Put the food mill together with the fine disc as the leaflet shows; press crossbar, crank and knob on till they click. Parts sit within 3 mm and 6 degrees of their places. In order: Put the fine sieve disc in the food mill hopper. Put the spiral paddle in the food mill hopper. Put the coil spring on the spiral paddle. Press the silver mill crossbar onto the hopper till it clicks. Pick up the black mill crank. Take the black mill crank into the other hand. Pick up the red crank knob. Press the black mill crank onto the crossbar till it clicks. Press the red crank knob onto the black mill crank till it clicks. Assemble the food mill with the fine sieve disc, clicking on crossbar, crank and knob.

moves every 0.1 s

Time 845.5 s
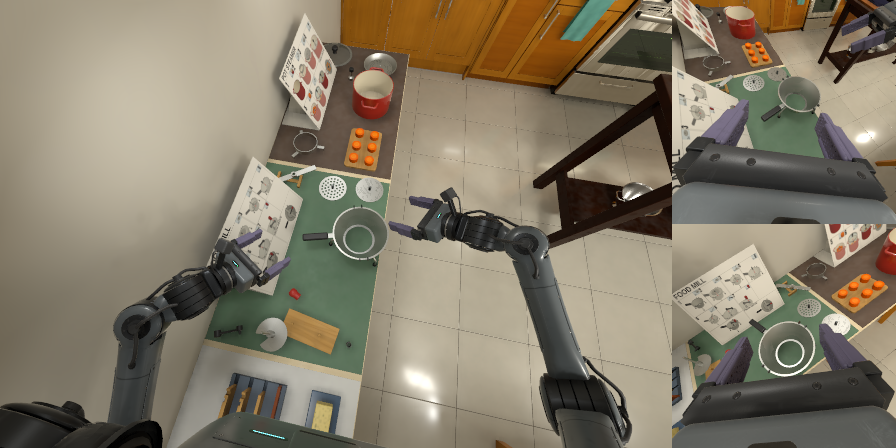C569 R546671326433557548563508577094e604634219 L462662298557555561573501431094e412642184

R500500500500500500468
R501503494498502500500
R503507483494506499500
R506514470488512498500
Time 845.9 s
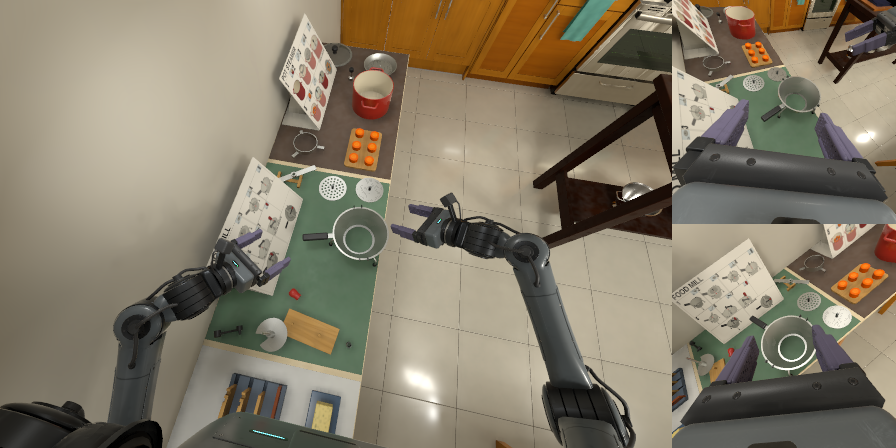C569 R547673320437561549568512572068e605635216 L462662298557555561573501431094e412642184

R509519460483519497500
R510521454481523497500
R510522453480526496500e500504463
R511521455481528496500e497504467
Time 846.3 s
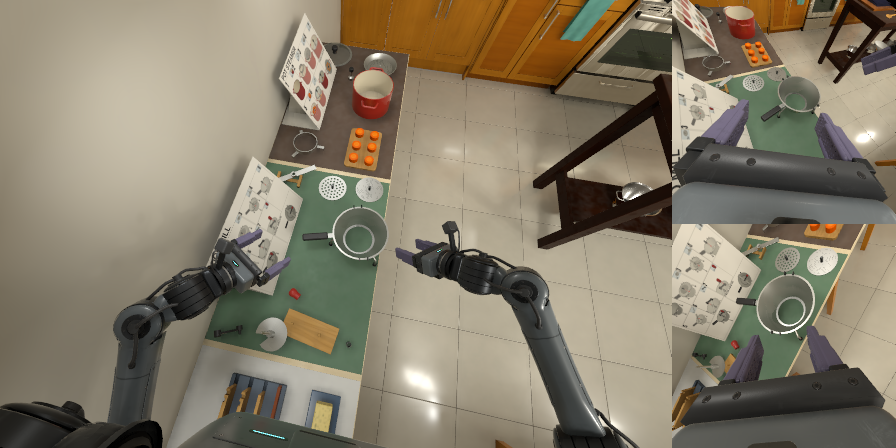C569 R552683300459578548590525537062e606636199 L462662298557555561573501431094e412642184

R510520456483529496500e496503470
R511520458485529495500e494503472
R511520459487530495500e490504473
R510520458489531495500e487505471
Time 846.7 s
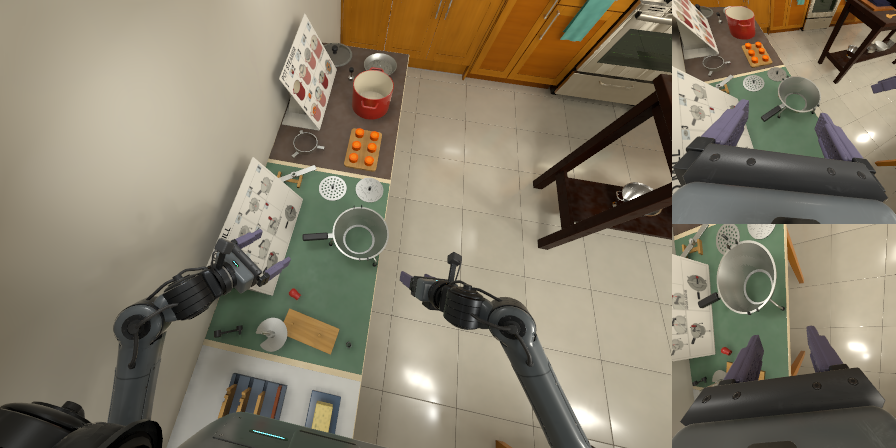C569 R557691281486590542597521487062e604638186 L462662298557555561573501431094e412642184

R510520458490532494500e487504470
R510520459492532493500e504492478
R510520459495532492500e526478493
R511519461497529492500e538473511
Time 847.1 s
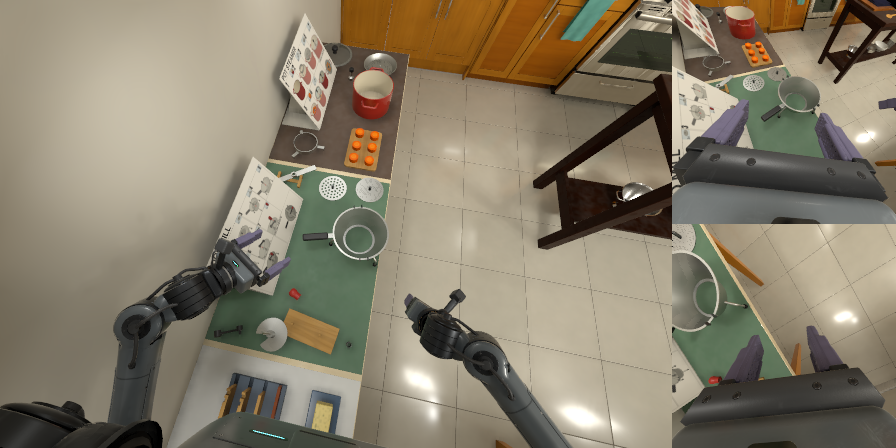C569 R561700263514594532581508441062e606634177 L462662298557555561573501431094e412642184

R509516465499525494500e537474527
R509515469500522494500e526479534
R510518468500521493500e515487534
R509521465501522493500e507495531
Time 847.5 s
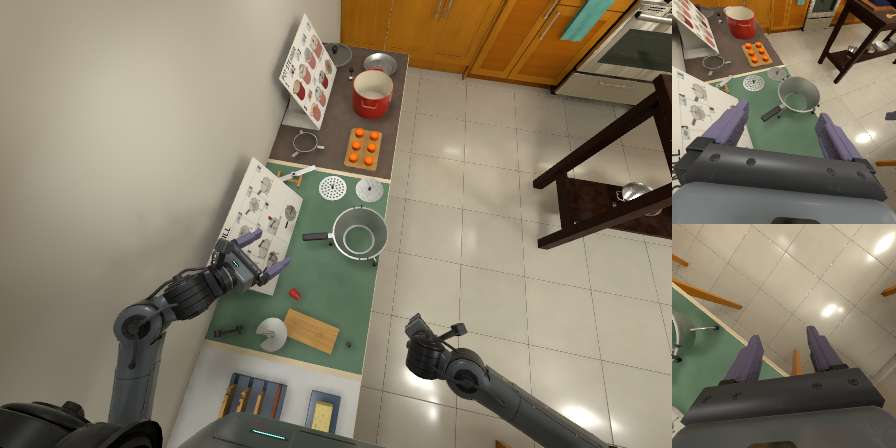C569 R566707248534591524556502417062e619625191 L462662298557555561573501431094e412642184

R508521469502520493500
R506517478501513495500
R503512487500508498500
R501509494500504499500
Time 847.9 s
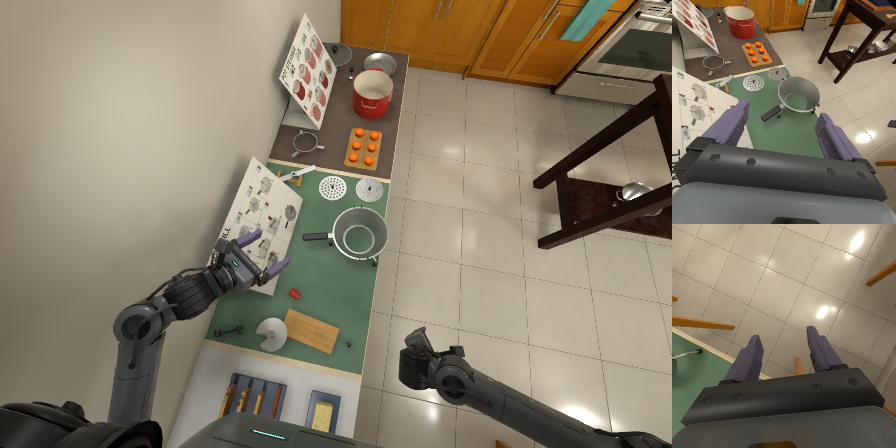C569 R568714240544588519539500408062e619625198 L462662298557555561573501431094e412642184

R500505498500502499500
R500502500
hold
hold
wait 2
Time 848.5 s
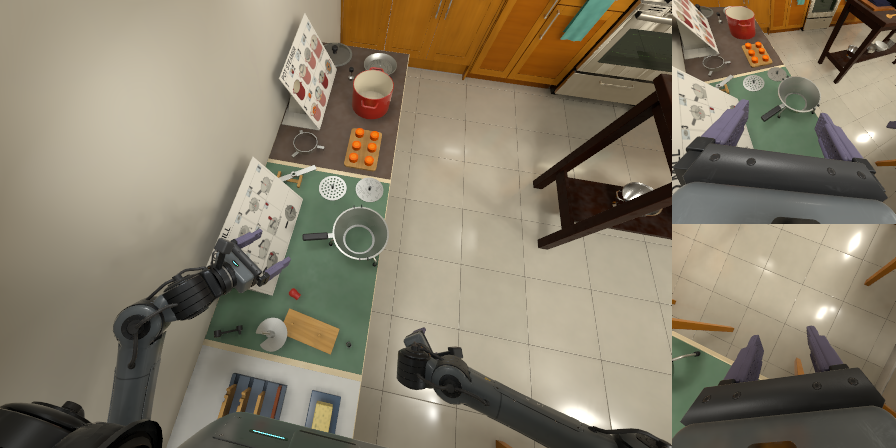C569 R568715240544588518538500408062e618626198 L462662298557555561573501431094e412642184

hold
B501498504
B503493510
B505488517
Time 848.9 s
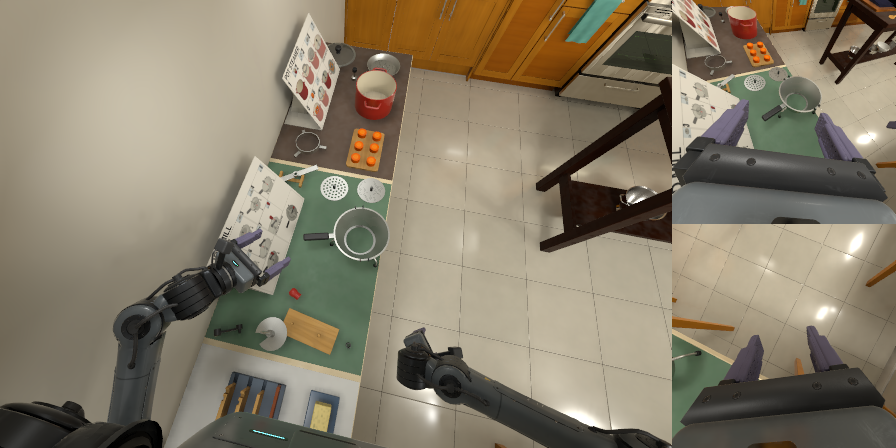C569 R568715240544588518538500408062e617626197 L462662298557555561573501431094e411642184

B507483524
B509479531
B511474537
B513470543
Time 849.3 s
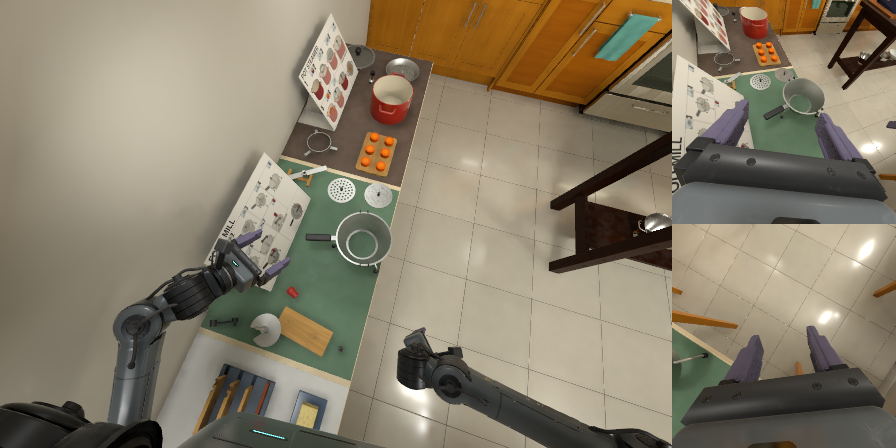C569 R568715240544588518538500408062e616626196 L462662298557555561573501431094e410642185

B515466549
B517463555
B519460560
B520457564
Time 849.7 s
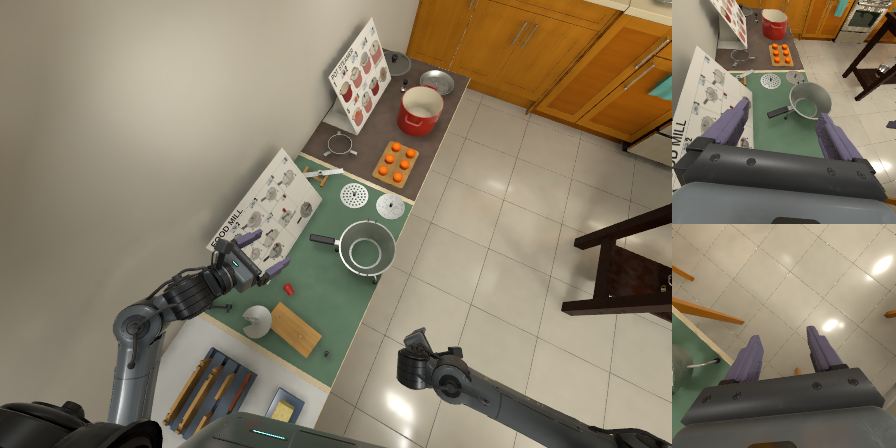C569 R568715240545588518538500408062e615626195 L462662298557555561573501431094e409642186

B522454569
B523451572
B524449575
B525448578
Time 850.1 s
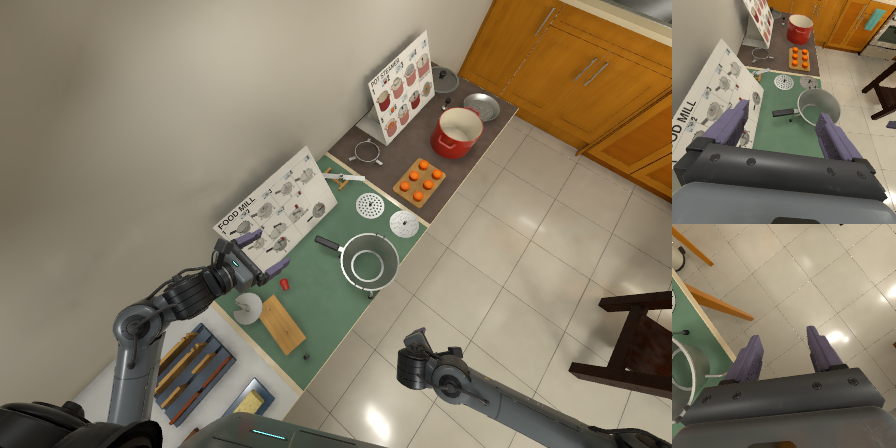C569 R568715240545588518538500408062e615626194 L462662298557555561573501431094e408642186

B526447580
B526446581
B526445581
B527445582
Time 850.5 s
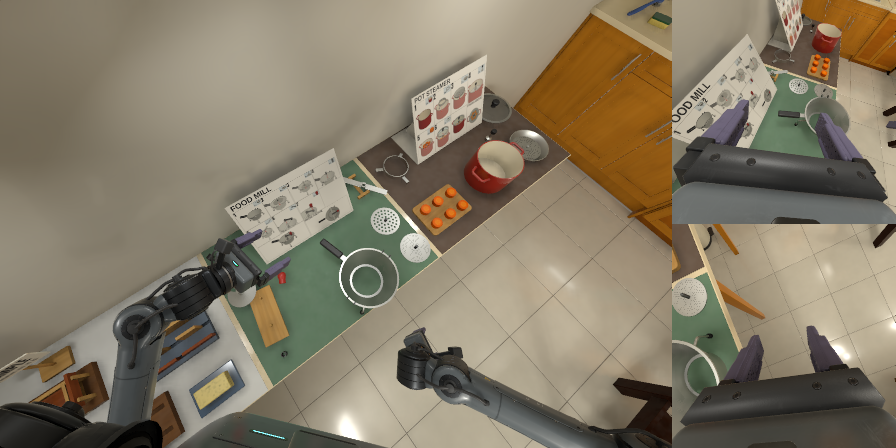C569 R568715240545588518538500408062e615626194 L462662298557555561573501431094e408642186

B527445582
B526446581
B526447579
B525449576
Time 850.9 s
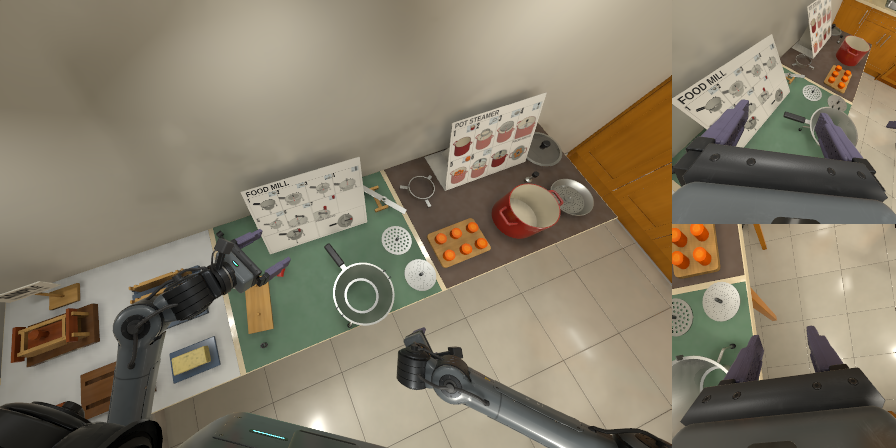C569 R568715240545588518538500408062e615626194 L462662298557555561573501431094e408642186

B524451573
B522453570
B520456566
B519458562
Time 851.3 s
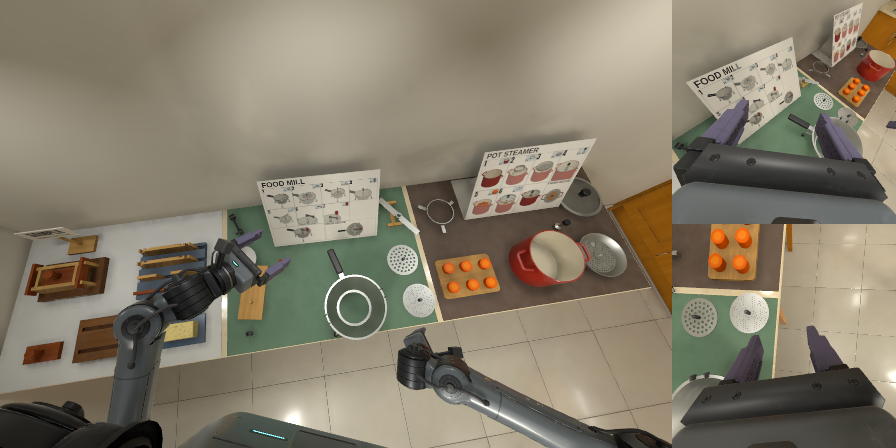C569 R568715240545588518538500408062e615626195 L462662298557555561573501431094e409642186

B518461557
B516465551
B514469546
B512473540
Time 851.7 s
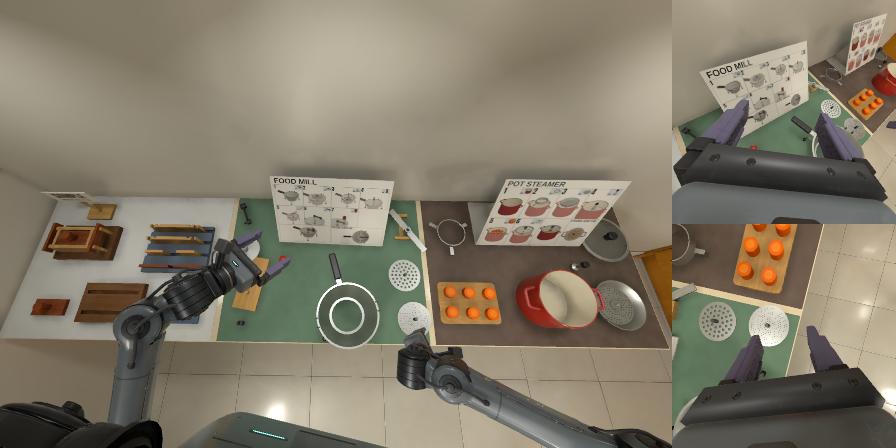C569 R568715240544588518538500408062e616626196 L462662298557555561573501431094e410642185

B510477533
B507482527
B505487521
B504491513
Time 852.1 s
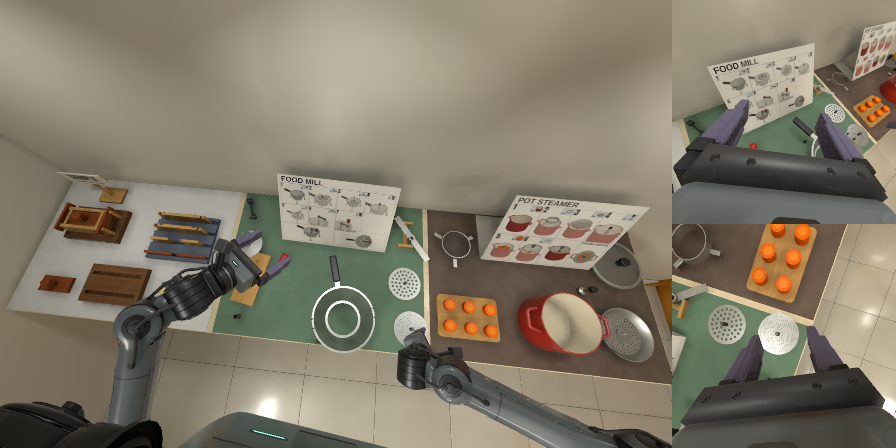C569 R568715240544588518538500408062e617626198 L462662298557555561573501431094e411642184

B502495506
hold
hold
hold
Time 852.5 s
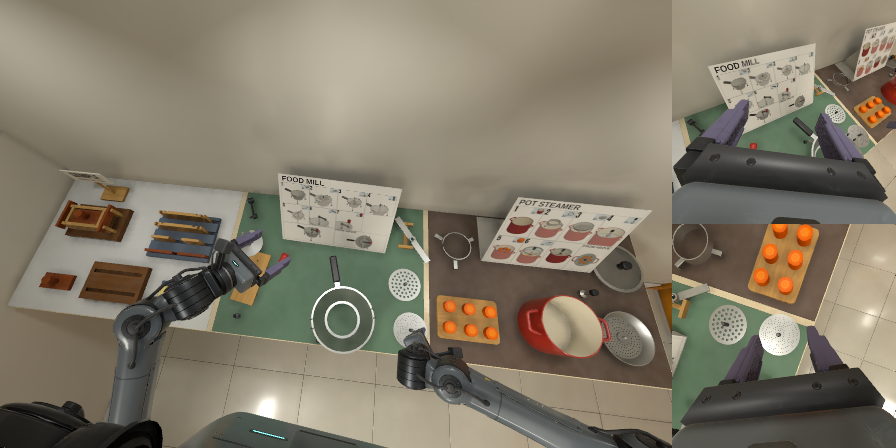C569 R568715240544588518538500408062e618626198 L462662298557555561573501431094e412642184

hold
R500501500 L500501500
R500506500e500506500 L500506500e500506500
R500513500e500514499 L500513500e500514500
R500520500e500519500 L500520500e501519499
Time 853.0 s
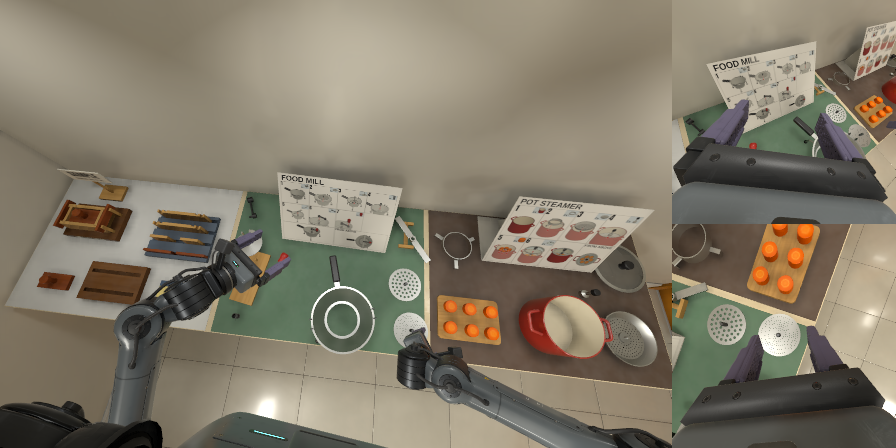C569 R568715240544588518538500408062e618626198 L462662298557555561573501431094e412642184

R500525500e499521503 L500525500e502520498
R500525500e499521502 L500525500e502520498
R500521499e500520501 L500521500e501520499
R499520499e500520500 L500520500e500520500
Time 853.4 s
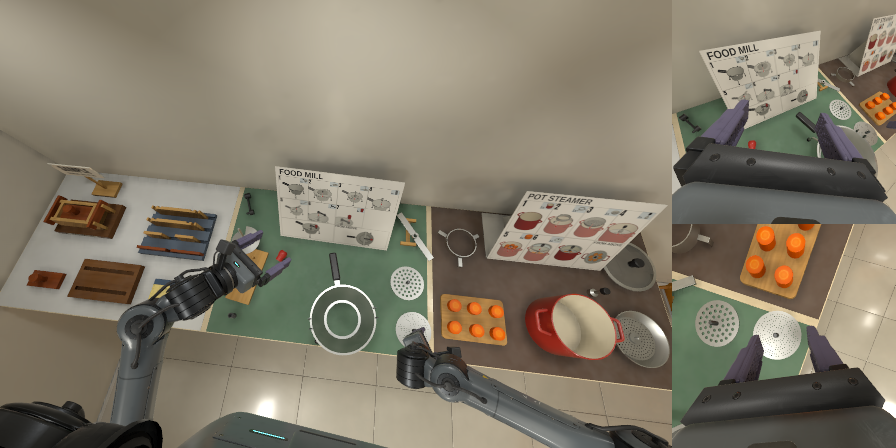C569 R568717240545588518538500408062e618626199 L462663298557555561573501431094e413642183

R500519500e500520499 L500520500e499520500
R500519500e500520499 L500519500e499520500
R500516500e501519498 L500515500e498520501
R500508500e502513497 L500508500e497515502
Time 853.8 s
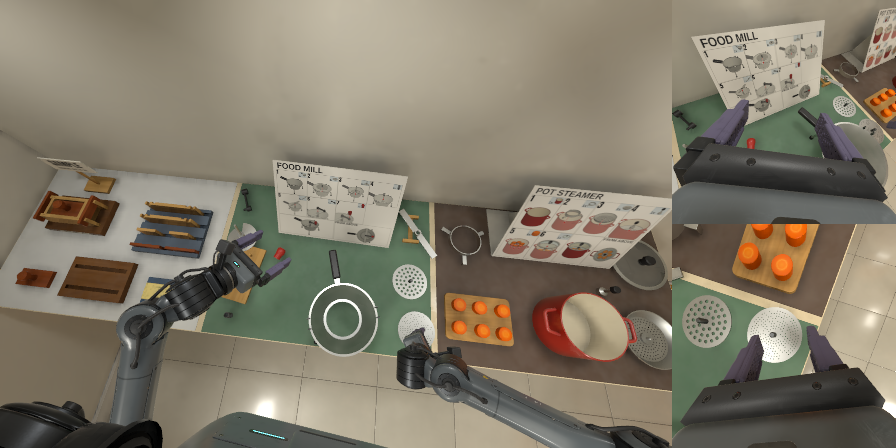C569 R568716240544588518538500408062e618626199 L462663298557555561573501431094e413642184

L500502500
hold
hold
hold
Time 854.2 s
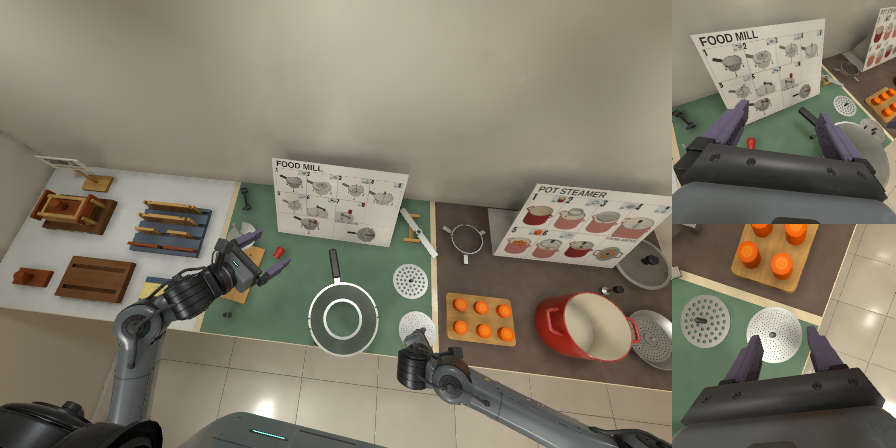C569 R568715240544588518538500408062e618626198 L462662298557555561573501431094e412642184

R499508506500496501478 L493505505495495499468
R498516512499491501500 L485511510489489499500
R498524516499485502500 L479516516483483498500
R499530515499482503500 L475519518479478497500
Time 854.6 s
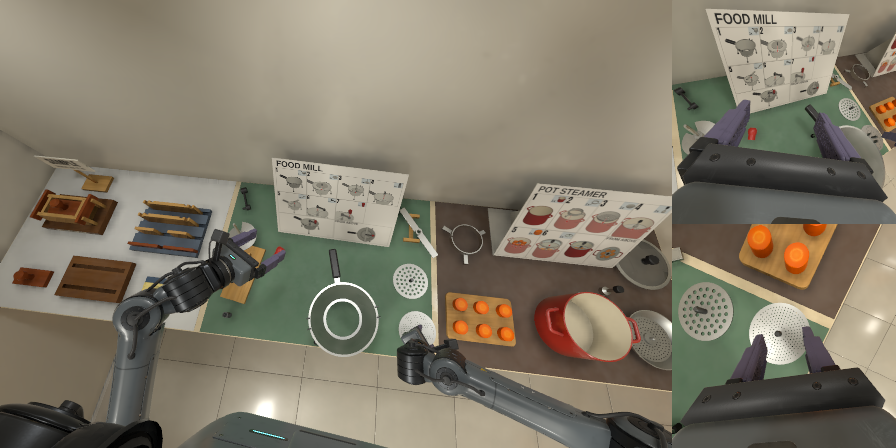C569 R567722244540589523550500414044e618625207 L456666302549563560582489444083e410644190

R504530513499486501500 L474519518478475498500e492510535
R503527509499492501500 L474520516479473498500e495510538
R502521503 L475519515480471498500e487505540
R502514502500499500460 L476518515482470499500e472497545
